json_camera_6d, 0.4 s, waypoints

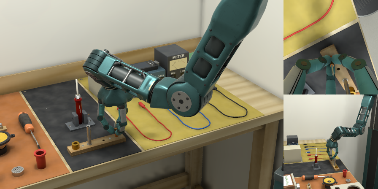R -74 101 1393, 2 90 45, -51 39 -77, 4, tips 0 -8 152, 9 5 152, -10 6 152. Base. Camera 749, -2 -90 -44
{"arm": {"position": [-0.074, 0.101, 1.393], "rotation": [0.862, 0.214, -0.460, -0.507, 0.391, -0.768], "gripper": 0.004, "thumb": [0.000, -0.008, 0.152], "index": [0.009, 0.005, 0.152], "middle": [-0.010, 0.006, 0.152]}, "base": [0.000, 0.000, 0.000]}

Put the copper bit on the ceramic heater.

{"arm": {"position": [-0.075, 0.088, 1.387], "rotation": [0.862, 0.216, -0.458, -0.506, 0.390, -0.769], "gripper": 0.000, "thumb": [0.000, -0.003, 0.149], "index": [0.002, 0.002, 0.148], "middle": [-0.003, 0.002, 0.148]}, "base": [0.000, 0.000, 0.000]}
